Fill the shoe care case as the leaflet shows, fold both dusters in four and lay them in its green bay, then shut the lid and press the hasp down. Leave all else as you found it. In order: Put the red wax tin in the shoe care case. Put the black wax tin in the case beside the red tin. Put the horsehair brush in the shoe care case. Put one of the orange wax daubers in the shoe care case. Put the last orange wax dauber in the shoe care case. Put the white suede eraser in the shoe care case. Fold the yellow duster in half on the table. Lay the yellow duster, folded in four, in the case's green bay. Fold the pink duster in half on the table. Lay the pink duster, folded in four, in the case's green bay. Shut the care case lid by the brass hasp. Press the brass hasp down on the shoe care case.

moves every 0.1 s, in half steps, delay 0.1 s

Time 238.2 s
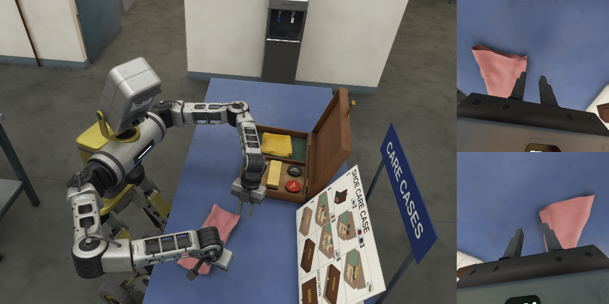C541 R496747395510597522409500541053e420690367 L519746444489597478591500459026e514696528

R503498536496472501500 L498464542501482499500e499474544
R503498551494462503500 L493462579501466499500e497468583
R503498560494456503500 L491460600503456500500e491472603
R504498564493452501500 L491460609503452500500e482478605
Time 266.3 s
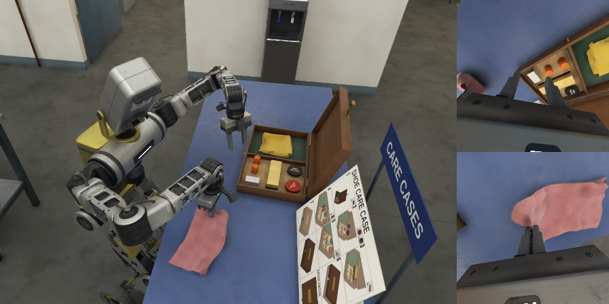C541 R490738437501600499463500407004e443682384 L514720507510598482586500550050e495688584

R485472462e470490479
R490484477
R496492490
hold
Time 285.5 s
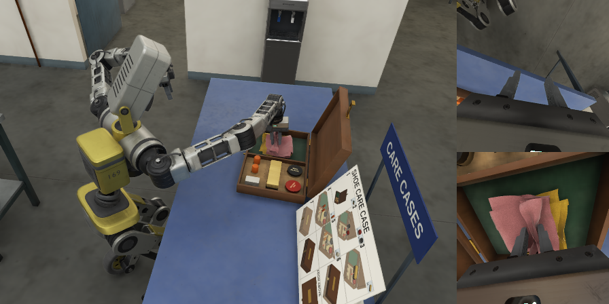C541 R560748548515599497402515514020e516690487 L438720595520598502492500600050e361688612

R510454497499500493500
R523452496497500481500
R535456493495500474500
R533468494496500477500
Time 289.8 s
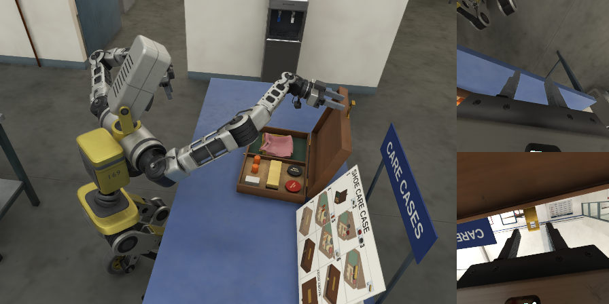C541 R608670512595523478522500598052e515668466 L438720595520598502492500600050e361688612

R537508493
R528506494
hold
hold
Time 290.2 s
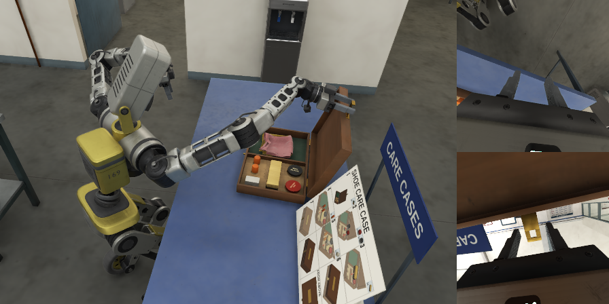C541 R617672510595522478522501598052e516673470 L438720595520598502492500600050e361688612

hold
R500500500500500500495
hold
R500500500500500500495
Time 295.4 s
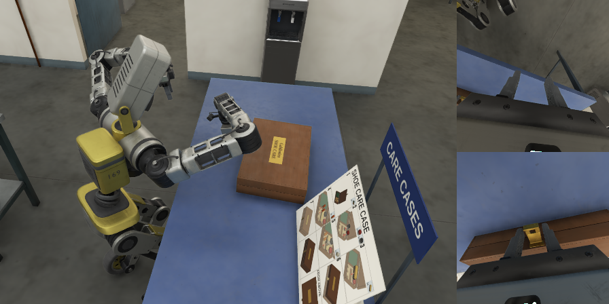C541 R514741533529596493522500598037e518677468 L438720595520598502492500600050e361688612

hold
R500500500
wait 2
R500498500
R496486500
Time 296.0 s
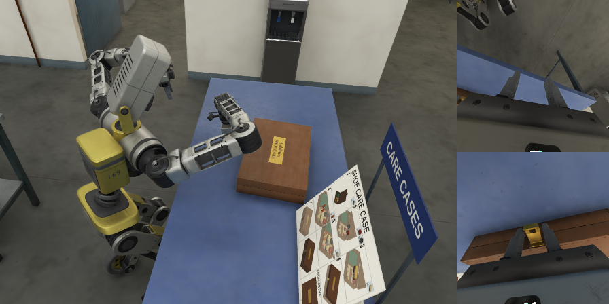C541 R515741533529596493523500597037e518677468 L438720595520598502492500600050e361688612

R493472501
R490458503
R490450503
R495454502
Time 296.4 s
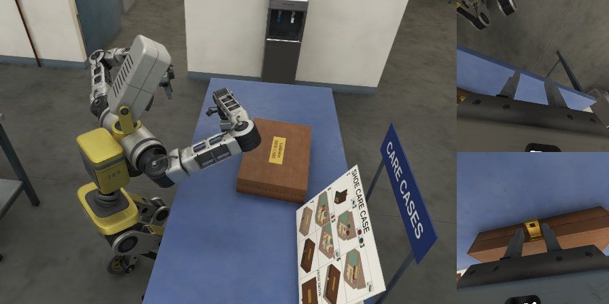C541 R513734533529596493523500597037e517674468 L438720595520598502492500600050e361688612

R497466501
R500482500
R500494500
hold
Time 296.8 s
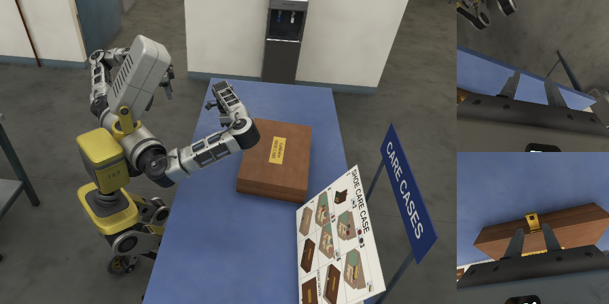C541 R513727534529596493523500597037e516672468 L438720595520598502492500600050e361688612

hold
R490500513500494500495 L519502501499504497460
R479502530499488497500e488492530 L542504504499510493460
R465504555500482496495e479488552 L574508508497518486460
R450504577500474494500 L603512511495524481485
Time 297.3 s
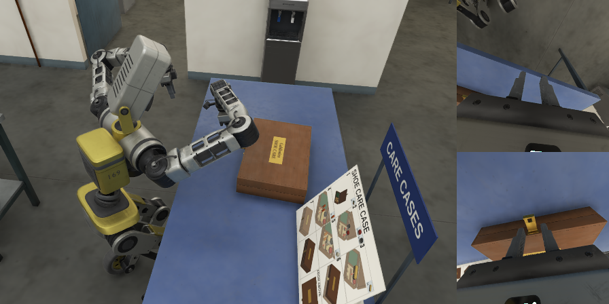C541 R510727537530595494518501598032e515671471 L443720595522597500495501600015e363688612

R440504590500468494495 L620512513494526478500
R436506595500466494500 L626512514494528476500
R435504597501466492495 L627512512495530474500e574508504
R436506595502466494500 L627512512495530474500
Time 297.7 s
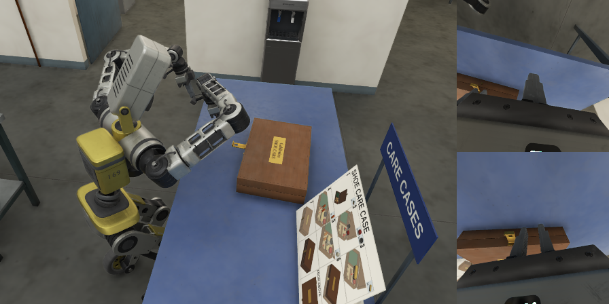C541 R496728558535594502493501600017e504671494 L471723598538592489518505598000e383689615

R444512581501474496495e450508566 L627510512495528474500
R456518567501484496500 L627512512495528474500
R467518549501492498496 L623510510495528474500
R479516530 L613508508496526477500
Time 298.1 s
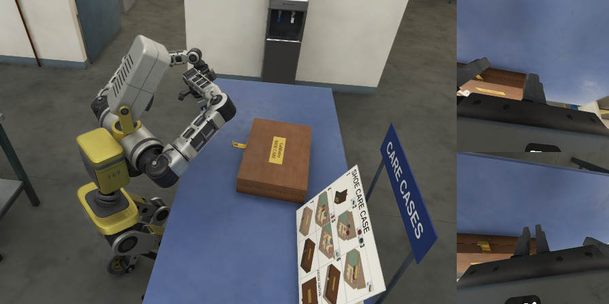C541 R486731574537592508476501597012e496673505 L495725601549584477537504593000e398693613

R490510513502500501497 L583506507498520484500
L552504504498512488500
R500500500 L525502501
L508500501
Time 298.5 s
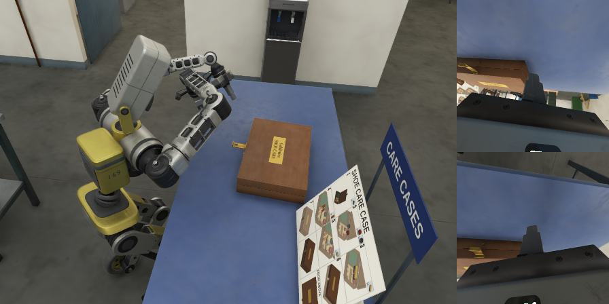C541 R483733578537592509476500597000e493675508 L514727602554577467552501586000e414698608

L502500501501500498500
L500500500
B500500499
B500500492
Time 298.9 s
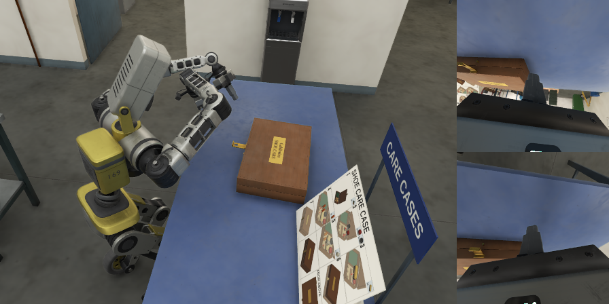C541 R483733578537592509476500597000e493675508 L515727602555576467552500585000e415698607

B500500478
B500500463
L503500497 B500500450
R501500498 B500500440
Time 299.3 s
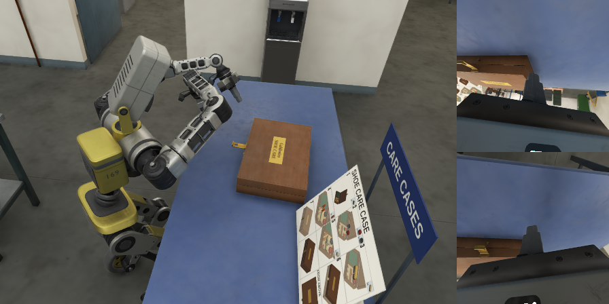C541 R488733573538592507482500598000e494675503 L521727595553576463557500582000e422698607

B500500433
R502500498 L500500498 B500500430
B500500431
R500500500 B500500435
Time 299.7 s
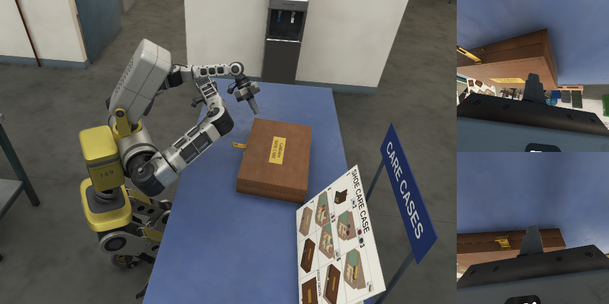C541 R503733555538592499502500600000e495675485 L540727570545576453572500569000e445698601

B500500443
B500500453
B500500466
R498500502 L500500504 B500500481
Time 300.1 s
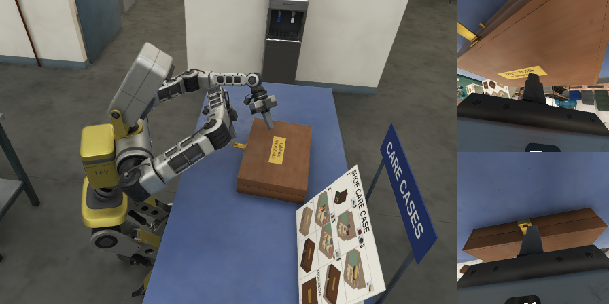C541 R513733536537592493519500598000e493675469 L552727544536576446584500555000e464698592

hold
L498500504
R500500502
hold
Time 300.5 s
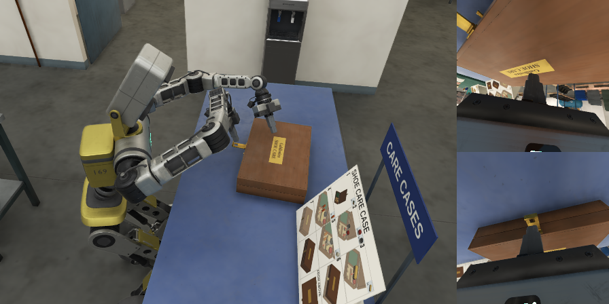C541 R514733533537592491523500597000e492675466 L554727540534576445585500552000e467698590

R500500500
hold
hold
L500514500
L500530502
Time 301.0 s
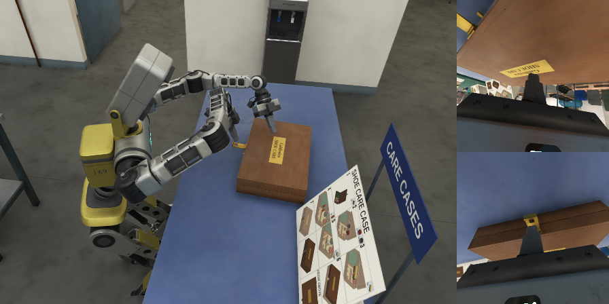C541 R514733533537592491523500597000e492675466 L554727540534576445585500552000e467698590

L500534502
L500530500
L500526500
L500520502
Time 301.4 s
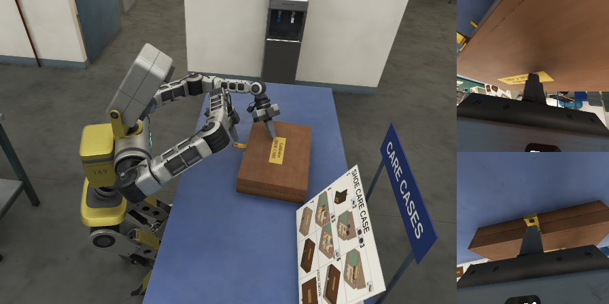C541 R514733533537592491523500597000e492675466 L554734540534576445585500552000e467702591

L500512502
hold
hold
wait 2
R504512500
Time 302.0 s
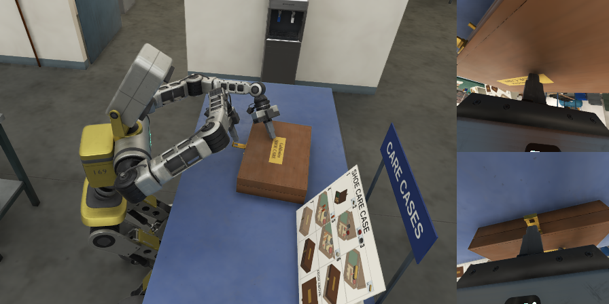C541 R514733533537592491523500597000e492675466 L554735540535576444585499552000e467703591

R506526501
R506536501500498500500
R506542499
R510544497
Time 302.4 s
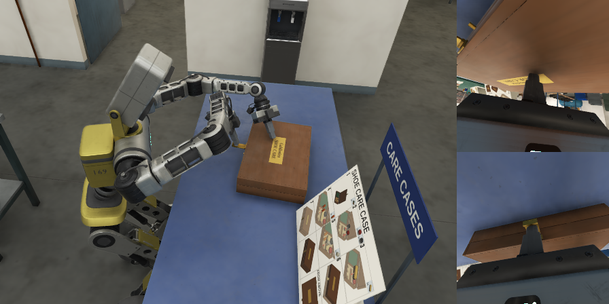C541 R515739533537592492522500598000e493677466 L554735540535576444585499552000e467703591

R516544496
R524538494
R529532493
R529524493
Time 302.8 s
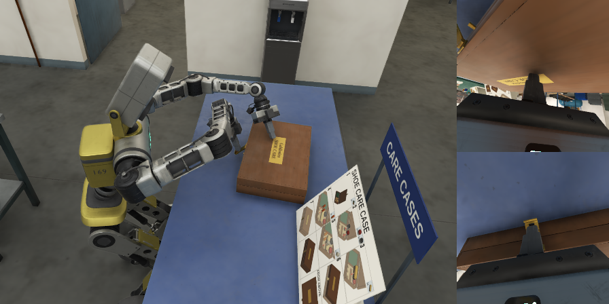C541 R518746532538592492522500598000e495682466 L554735540535576445585499552000e467703591

R524516494
R524506494
R522504494
hold
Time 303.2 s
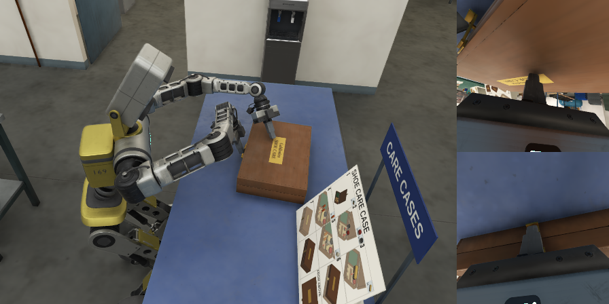C541 R521749532537593492521500598000e496684466 L554735540535576444585499552000e467703591

R512498497
R502492500500502496500
R490486501e492480505
R480484504e492480505
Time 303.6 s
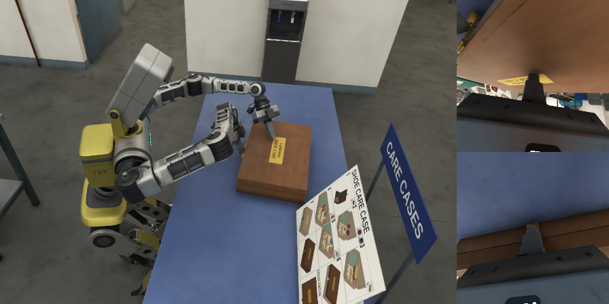C541 R521749532538592492522500598000e496684466 L554735540535576444585499552000e467703591

R478488506
R486494503
hold
hold
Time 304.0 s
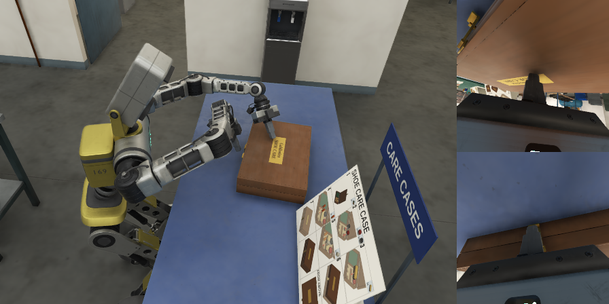C541 R517746532538592491522500598000e494681466 L554735540535576444585499552000e467703591

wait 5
R502502502
hold
R502502502
hold
hold
R500488500 L500498502
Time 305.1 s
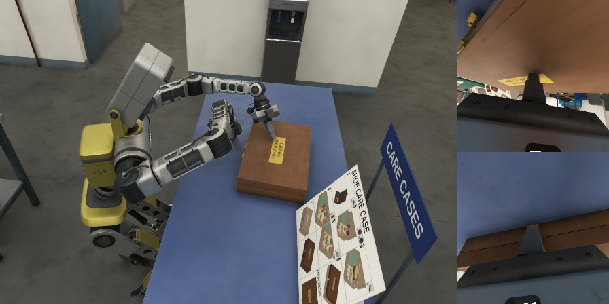C541 R517746533538592491522500598000e494682467 L554735540535576444585499552000e467703591

R498472500500500500540 L498482502502500502540
R492456497500500500540 L495458507500500500540
R481444492500500500540 L485444513500500500540
R460444484500500500533 L471444533500500500520
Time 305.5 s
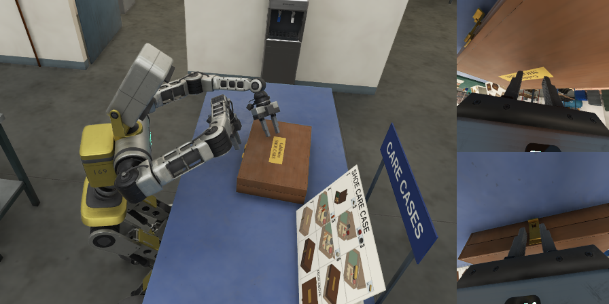C541 R516739532538592492522500598039e494679466 L553729541534576445585500552051e466701592

R441448475e490456475 L456448548e462474542
R433452472e488456475 L451450555
R437456472e488464479 L455454551
R454468478e491474485 L467466537
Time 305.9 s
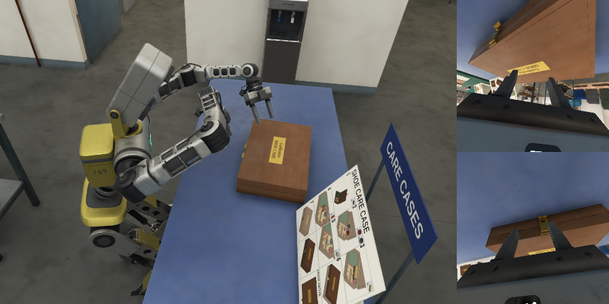C541 R503728527538592492522499598060e492670461 L544718552534576445585500552060e459696600

R471480487 L478480522
R485492495 L489492511
hold
hold
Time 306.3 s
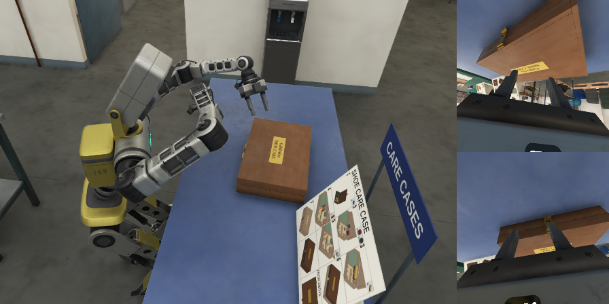C541 R498724524538592492522500598060e490666458 L539714556534576445585500552060e454694604

hold
R500500500
hold
hold
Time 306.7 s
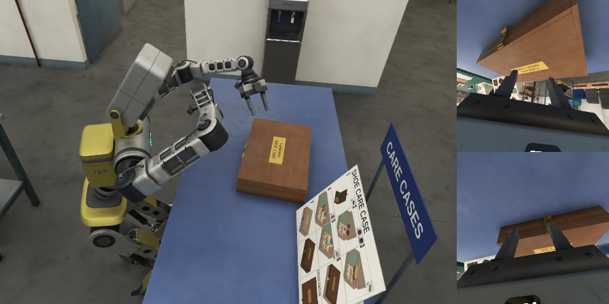C541 R498724524538592492522500598060e490666459 L540714556534576445585500552060e454694604

hold
hold
hold
hold
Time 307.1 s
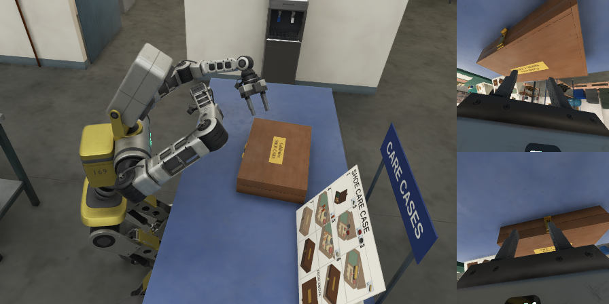C541 R498724524538592492522500598060e490666459 L540714556534576445585500552060e454694604

done
